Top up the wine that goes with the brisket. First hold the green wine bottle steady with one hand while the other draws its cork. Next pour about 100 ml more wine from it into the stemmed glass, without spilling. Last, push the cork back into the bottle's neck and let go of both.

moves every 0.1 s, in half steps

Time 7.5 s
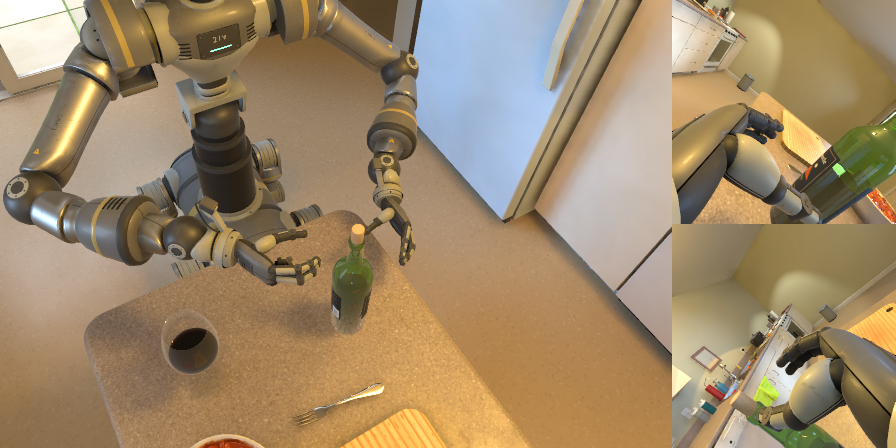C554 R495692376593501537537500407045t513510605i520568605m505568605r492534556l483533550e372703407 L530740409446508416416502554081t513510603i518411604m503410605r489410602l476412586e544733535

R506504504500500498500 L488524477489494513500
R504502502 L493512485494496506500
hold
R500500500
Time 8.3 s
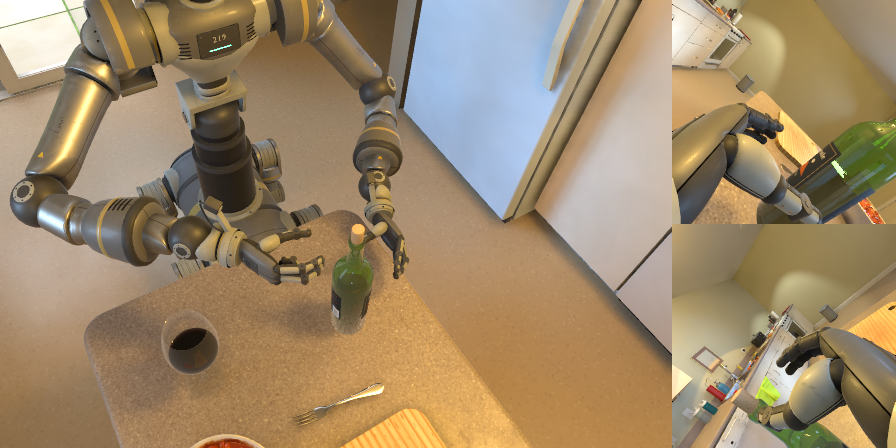C554 R496693377593500537537500407045t513510605i520568605m505568605r492534556l483533550e374706408 L527743404449500414414500551081t513510603i518411604m503410605r489410602l476412586e534743532

R521502508 L466500445e468522447
R525500510 L457500432e457526432
R525500510 L456500428e454522428
R525500510 L459498433e453518432
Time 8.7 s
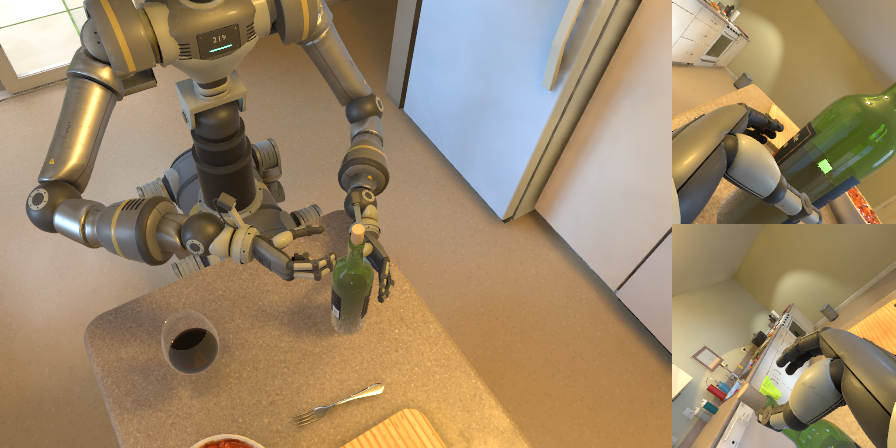C554 R502693379593500537537500407045t513510605i520568605m505568605r492534556l483533550e379710408 L519743389449500414414500551081t513510603i518411604m503410605r489410602l476412586e526748518

R519500510 L468500445e458512445
R515500507 L477502462
R510498505 L488498479
hold
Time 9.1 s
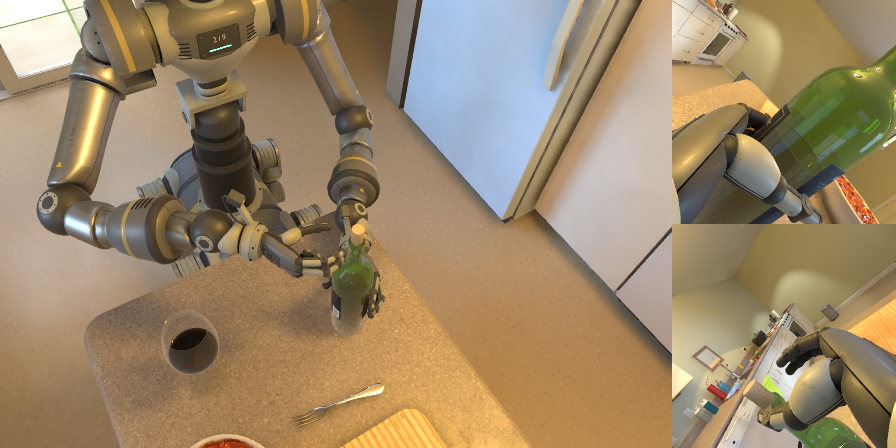C554 R505693380593500537537500407045t513510605i520568605m505568605r492534556l483533550e383712408 L514743382449500414414500551081t513511603i518411604m503410605r489410602l476412586e519750509

hold
hold
R504500500t500504500i500497500m500497500 Lm500503500r500503500l500502501
R510500503i500498500m500498500 Lm500505500r500505500l500503502
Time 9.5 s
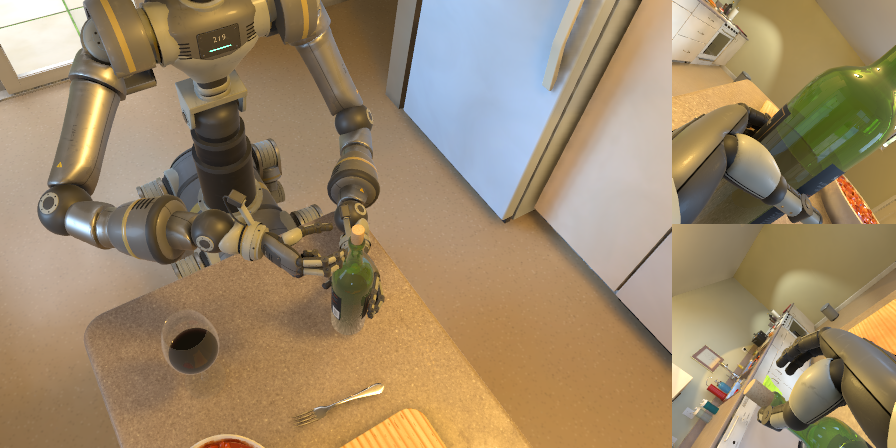C554 R505693380593500537537500407043t513512605i520567605m505567605r492534556l483533550e383712408 L514743382449500414414500551081t513511603i518411604m503412605r490412602l477413586e519750509

R514500505t500511499i500495500m500495499r500500498l500500498 Lm500505500r500505500
R515500507t500501500i500498500m500498500r500499500l499500500 Lm500505500r500505500
R517500507t500507499i500496499m500496499r500500499l500500499 Lm500505500r500505500l500503502
R519500508t500496500i500501500m500500501r500500501l500500501 Lm500505500r500505500l500504502
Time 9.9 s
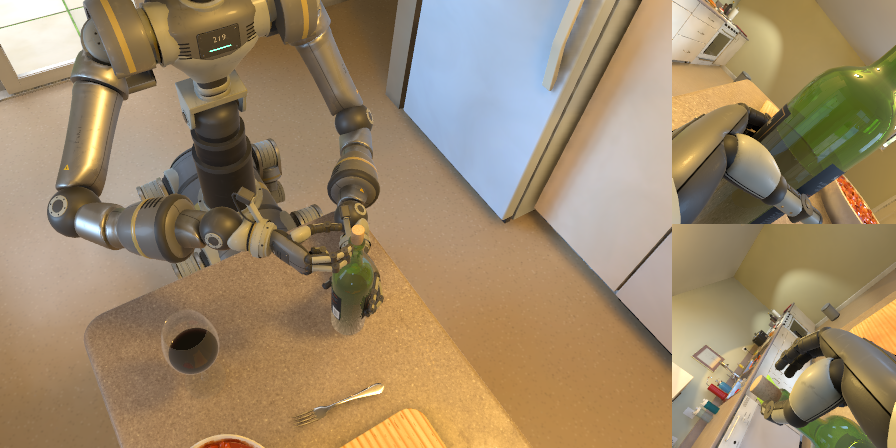C554 R509693382593500537537500407033t513518604i520563605m505563605r492534555l482533550e386714409 L514743382449500414414500551081t513511603i518411604m503418605r490418602l476416588e519750509

R519500508t500497500i500501500m500501500 Lm500505500r500505500
R517500507 Lm500505500r500505500l500503501
R516500505 L500502500m500505500r500505500l500503501
R514500505 L500506500m499500500r500501500l500498499
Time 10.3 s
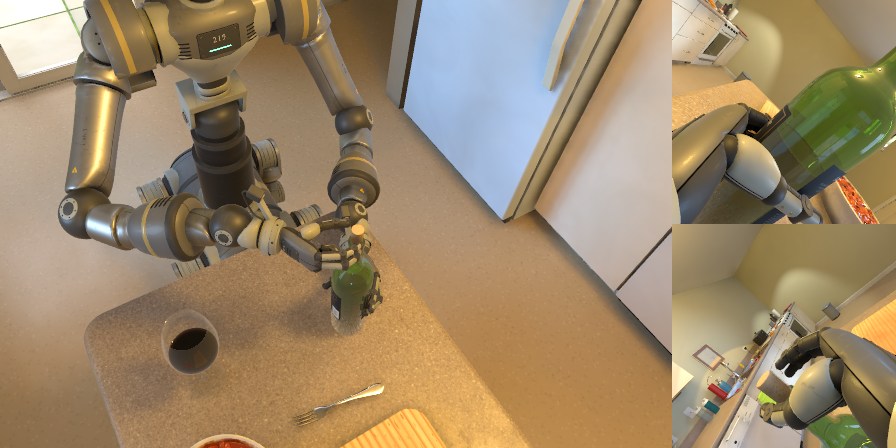C554 R512693383593500537537500407038t513514604i520565605m505565605r492534556l482533550e390716409 L514743382449500414414501551081t513512603i518411604m504423605r490422602l477420590e519750509

R512500505 L500508500t500490503i500504502m500501500l500501500
R508500503 L500508500t499481504i500509503m500503500
Lt500476504i500511503m500506500r500502500l500502501
R502500500 Lt499479503r500505500
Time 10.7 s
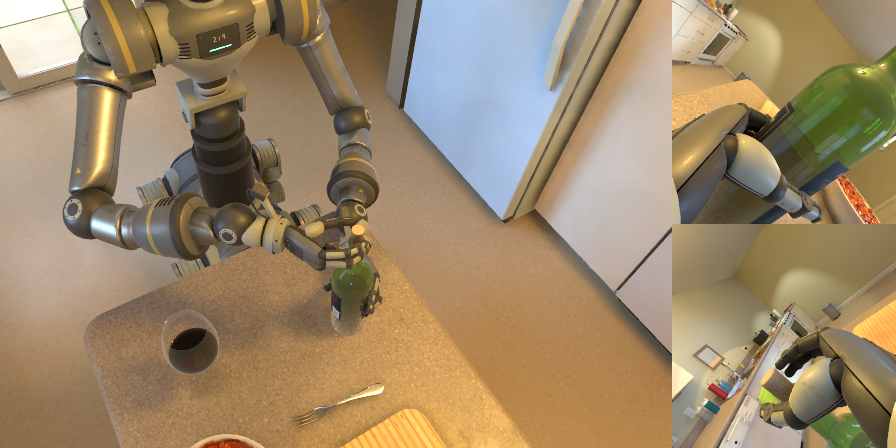C554 R514693384593500537537500407038t513514604i520565605m505565605r492534556l482533550e392717409 L514744382449500414414501551075t514506605i518414605m503423605r490421602l477420590e518750509

Lt499479503i499512503m500510499l500504502
Lr500506500
Rt500502500i500499500m500499500 Lt498480502l501500500
Rt500505500i500495500m500496500 L500504500500500502500i500510502m500508499l501501500
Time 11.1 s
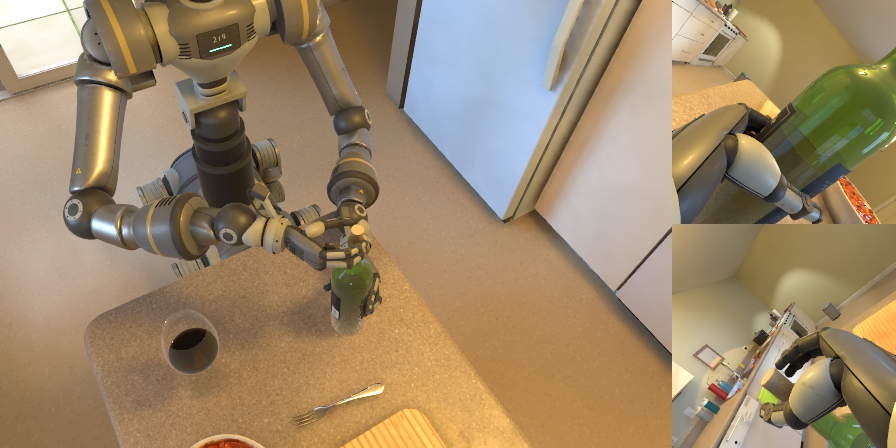C554 R514693384593500537537500407037t513515604i520564605m505564605r492534556l482533550e392717409 L514744382449500414414501551074t514507604i518416606m503424605r490423602l477421590e518750509

R500502498
Rt500504500i500495500m500496500
R500500498t500504500i500495500m500496500 Lt497479503r500505500l500502501
Ri500495500m500496500
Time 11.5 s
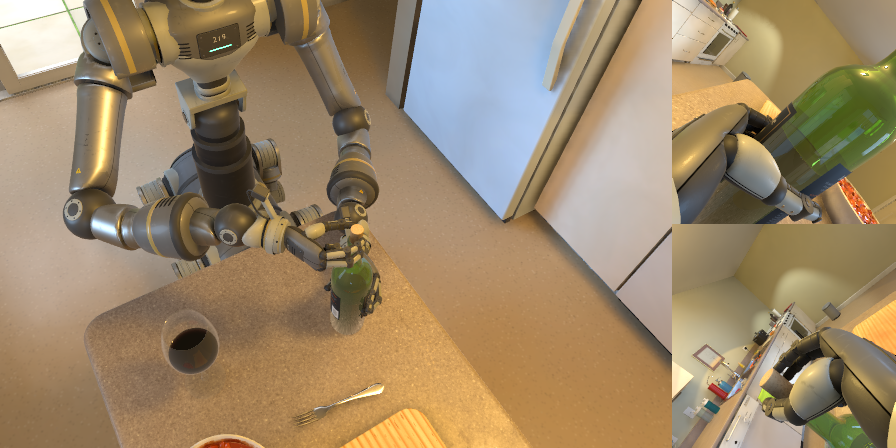C554 R514693384593500537537500407027t513520604i520558605m505560605r492534556l482533550e392717409 L514744382449500414414500551074t514507604i518416606m503425605r490423602l477422590e518751509

Rt500504500i500495500m500496500
Rt500504500i500495500m500496500 Lt497476503i499508501m500506499r500504500l499500500
Rt500504500i500495500m500496500
Rt500499500i500500499m500496500 Ll500501500
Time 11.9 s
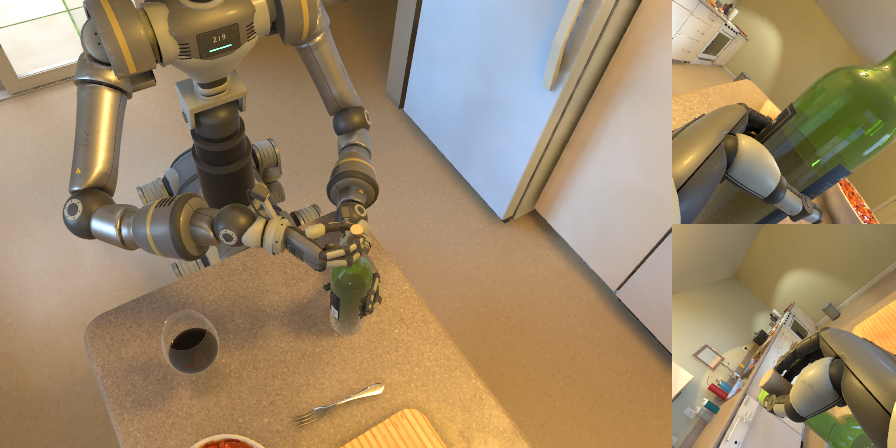C554 R514693383593500537537500407019t513523605i520554606m505555605r492534556l482533550e392717409 L514744382449500414414501551074t514508604i518416606m503425606r490424602l477421590e518751509

Rm500496500
Rt500510497i499494498m500497498 L500504500l501502501
Rt503529488i498484495m499488494r500500498l500500498
Rt506543475i496476490m499480488l501500498
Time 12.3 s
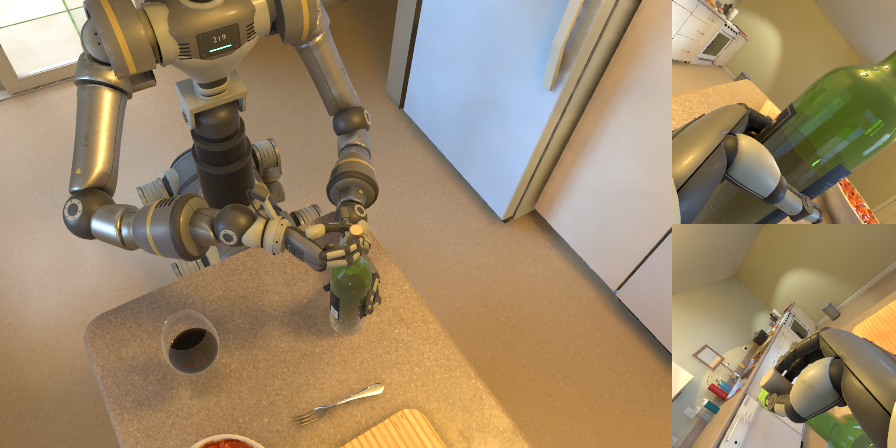C554 R514693384593500537537500407015t513525604i520553605m505553604r492534555l482533549e392717409 L514744382449500414414501551074t514508604i518416606m503425605r490424602l477422591e518751509

Rt507544471i496474488m499478487r500500497
Rl501501498
Rr500500498 L500504500
Ri496475487m499479488r500500498l500500498
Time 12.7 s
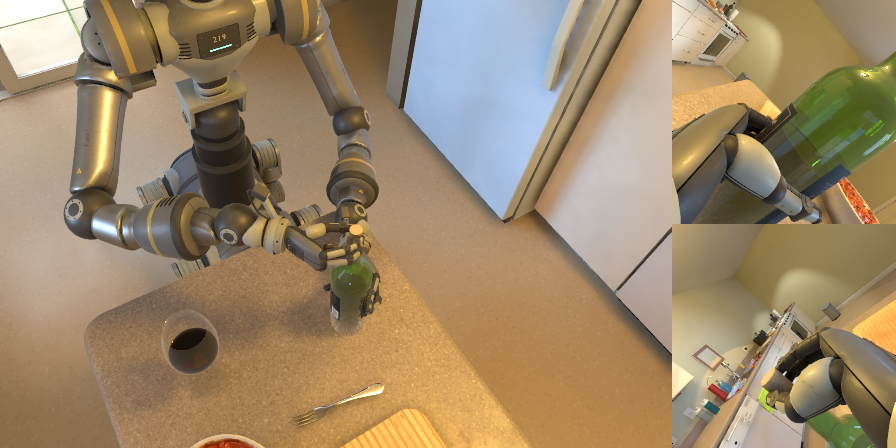C554 R514693384593500536536500407013t513526603i519552605m505552604r492534552l483533547e393717409 L514744382449500414414501551074t514508604i518416606m503425605r490424602l477422590e518751509

Rr500500498l500500498
hold
Rt507542472r500500498l500500498
Rt505535482i496480491m499483492l500500499 Lt496477503
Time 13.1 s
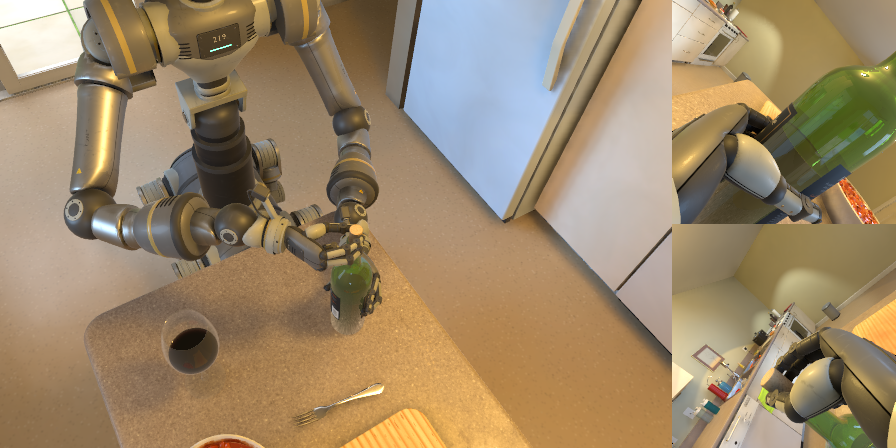C554 R514693384593500536536500407013t513526604i520552605m505552604r492534550l482533545e393717409 L514744382449500414414501551074t514508604i518416606m503425605r490424602l478422590e518751509

Rt501513496i499493498m500494498r500501500
Rt499500500i499500500m499500500r500500501l500500501 Lt496478503i500507501
Rt498501499i496502500m498501500
Rt499501500m499501500
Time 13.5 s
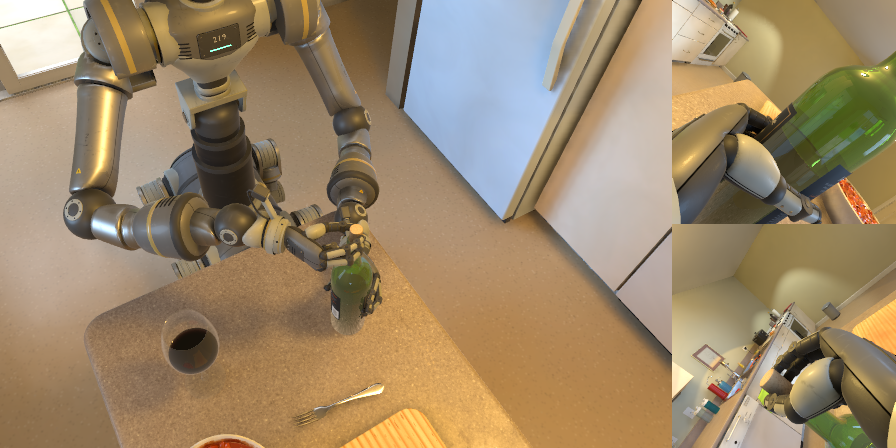C554 R514693384593500537537500407018t513523604i521554605m505554605r492534550l482533545e392717409 L514744382449500414414501551075t513508604i518416606m503425605r490424602l477422590e518751509

Rt500501499i499501499m500501499
Rt500499499i499503500m500503499
Rt500495499i499505500m500505499r500500502l500500501
Rt500495500i499505500m500506500r500500503l501499502 L498504500
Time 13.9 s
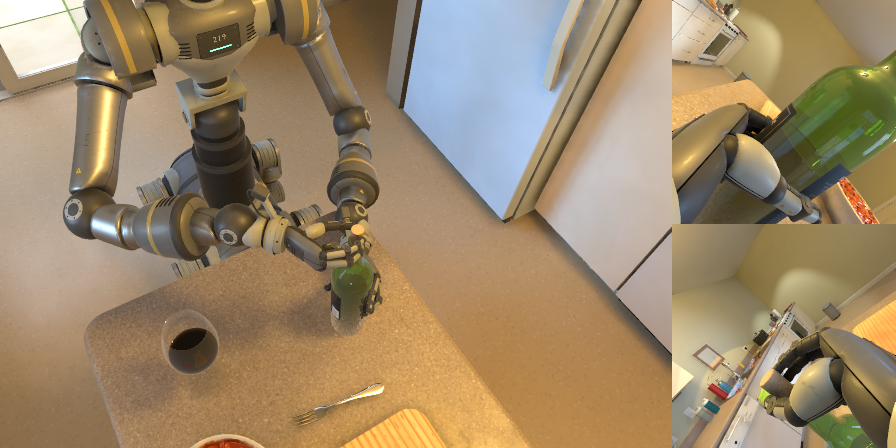C554 R514693384593500537537500407022t513522603i520557605m505557604r492534551l482533546e392717409 L515744382449500414414500551075t513508604i518416606m503425605r490424602l477422590e518750509

Rt500497501i500502500m500503501
Rt500500501m500500501r500500503l501499502
R498500500
R496500498l500500501 Lt497479503i500506501
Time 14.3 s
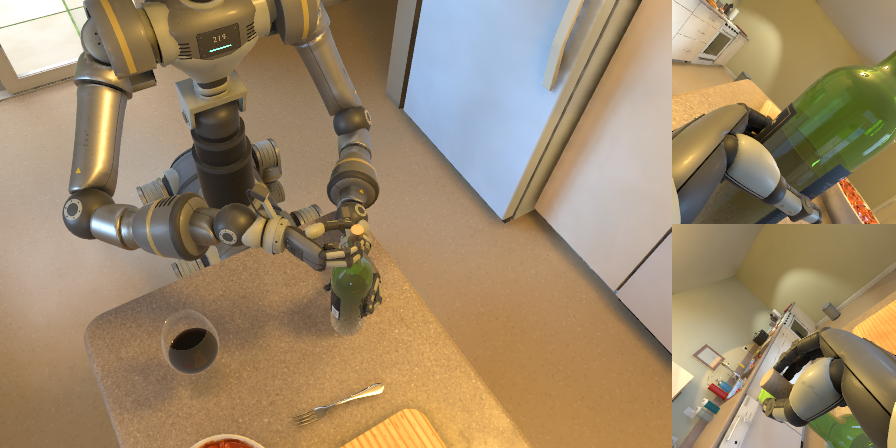C554 R514693384593500537537500407027t513519604i520559605m505559605r492533554l483532548e392717409 L514744382449500414414500551075t513508604i518416606m503425605r490424602l477422590e518750509

Rl500500501
hold
hold
R498500500t500503500i500497500m500497500l500501501
R498500502t500504500i500496500m500496500
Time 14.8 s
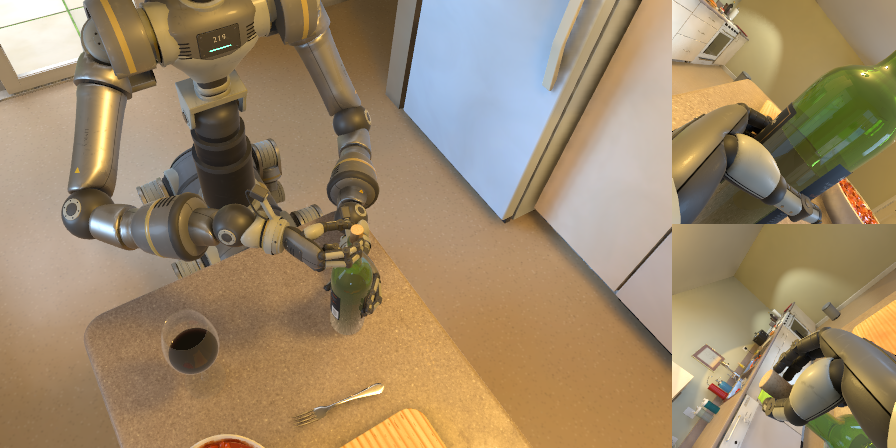C554 R513693383593500537537500407026t513520604i520558605m505559605r492534555l482532549e392717409 L514744382449500414414500551075t513508604i518416606m503425605r490424602l477422590e518750509

Rt500504500m500496500
Rt500504500m500496500
Rt500504500i500501500m500501500
Rt500499500i499500500m500499500
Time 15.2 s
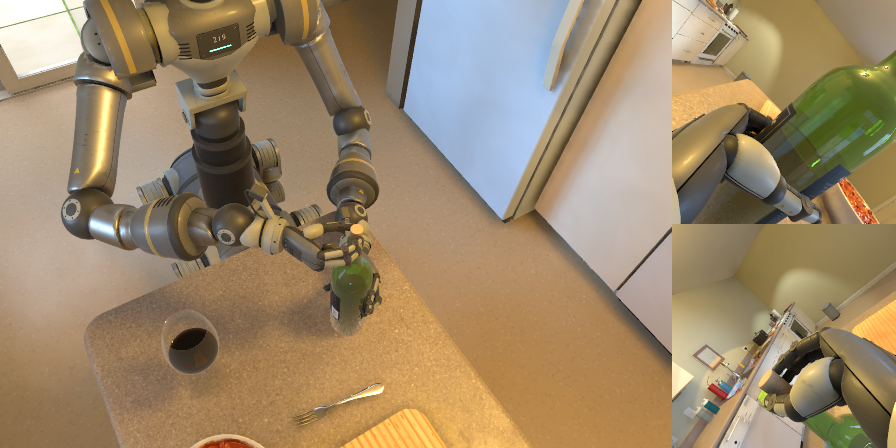C554 R513693384593500537537500407019t513524605i520556605m505556605r492534555l482533550e392717409 L514744382449500414414500551075t513508604i518416606m503425605r490424602l477422590e518750509

Rt501517494i498491497m499491496r500500499l500500499
Rt504533483i497480493m499481491r500500498l500500498
Rt507543471i497475489m499476487
Rt507542472r500500497l501500498
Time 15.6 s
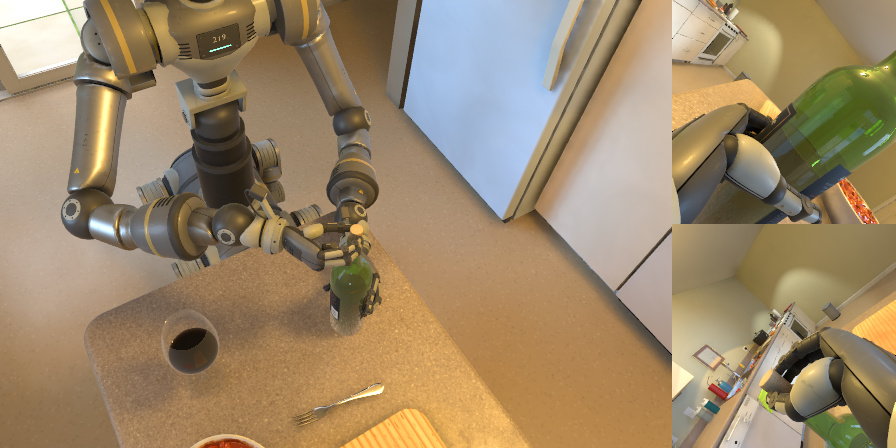C554 R513693384593500537537500407015t513527603i519554605m505555605r492534553l482533548e392717409 L514744382449500414414500551075t513508604i518416606m503425605r490424602l477422590e518750509

Ri497475489m499476487l501500498
Rr500500498
Ri497476489r500500498l500500498
hold
